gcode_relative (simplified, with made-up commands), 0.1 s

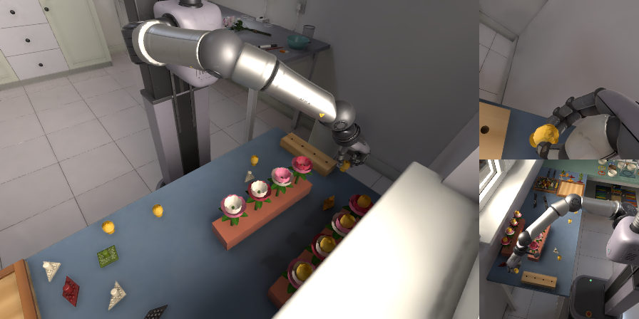R 587 154 79, 0 0 -100, 55 83 0, 18, tips 13 24 104, 20 55 105, 5 55 106, -8 34 53. Base. Camera 723 -423 549, -51 50 -70, 66 75 6

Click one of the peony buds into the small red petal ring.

G91 G1 X-6.2 Y-16.2 Z15.7 A0.0 B-0.1 C1.8 S4.0
